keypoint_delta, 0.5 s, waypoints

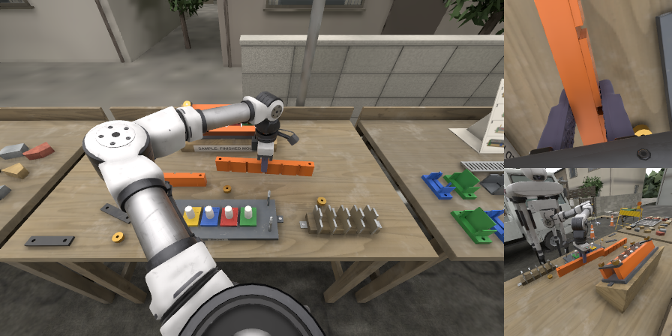R 44 487 499, -1 100 0, -8 0 -100, 24. Base. Head 0 45. Camera 571, 0 71 71, 100 0 0

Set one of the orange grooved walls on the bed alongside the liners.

R364441387495500492501500510 B500500500
